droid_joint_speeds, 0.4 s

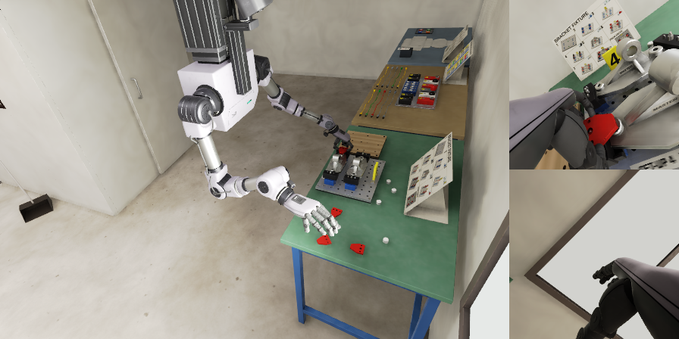R joints 0 0 120 -14 -52 5, 535 -313 405, 51 -19 -84, 85 -7 53, 96, tips 15 -12 123, 26 105 124, 5 106 125, -16 106 122, -40 102 103. L joints -9 40 62 62 -24 -23, 347 612 77, 1 1 -100, -99 -15 -1, 29, tips 16 -16 110, 24 -76 111, 5 -45 63, -12 -43 56, -28 -40 51. Torso joints 767. Base. Camera 757 -930 1152, -47 65 -60, 86 49 -13

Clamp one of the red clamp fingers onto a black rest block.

[0.00, 0.00, 0.00, 0.00, 0.00, 0.00, 0.00, 0.000, 0.000, 0.000, 0.000, 0.000, 0.000, 0.000, 0.000, 0.000, 0.000, 0.000, 0.000, 0.000, 0.000, 0.000, 0.03, -0.03, -0.06, 0.04, 0.01, -0.08, 0.85, 0.000, 0.000, 0.000, 0.000, 0.000, 0.000, 0.000, 0.000, 0.000, 0.000, 0.000, 0.000, 0.000, 0.000, 0.000, 0.000, 0.000, 0.000, 0.000]
